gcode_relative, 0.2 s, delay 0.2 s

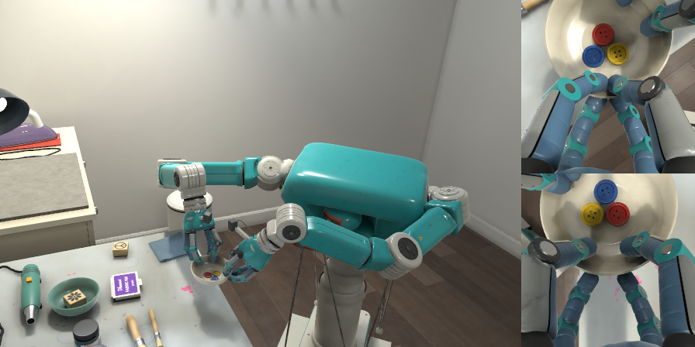R 494 -306 113, 34 37 -86, 9 -93 -36, 30, tips 0 -22 123, 22 0 123, 0 21 123, -22 0 123. L 518 -223 113, 11 -63 -77, -61 -65 45, 5, tips 0 8 123, 9 0 124, 0 -10 124, -11 0 124. Camera 1350 125 807, -86 -29 -42, -35 94 5

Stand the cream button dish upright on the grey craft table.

T1 G91 G1 X-4.8 Y-7.0 Z12.7 A0.0 B0.0 C0.0 S30.7
T2 G91 G1 X0.0 Y-0.1 Z-1.0 A0.0 B0.0 C0.0 S0.0
